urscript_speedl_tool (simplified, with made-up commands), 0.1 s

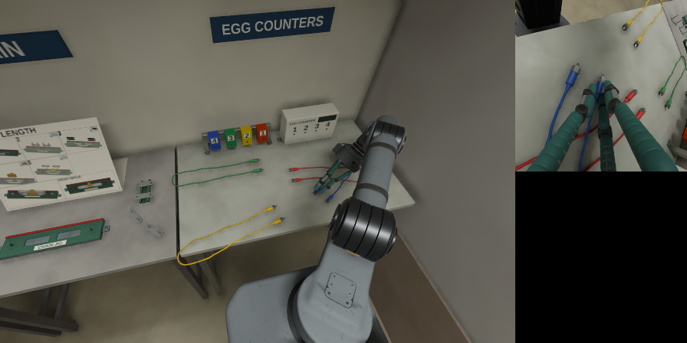R 251 789 559, -61 72 -32, -64 -69 -33, 18. Base. Camera 809, 0 78 63, 100 0 0

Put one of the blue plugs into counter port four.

speedl(in_tool([0.000, 0.000, 0.000, 0.00, 0.00, 0.00]), a=5)
rq_move(255)
set_base([0.000, 0.000, 0.00])
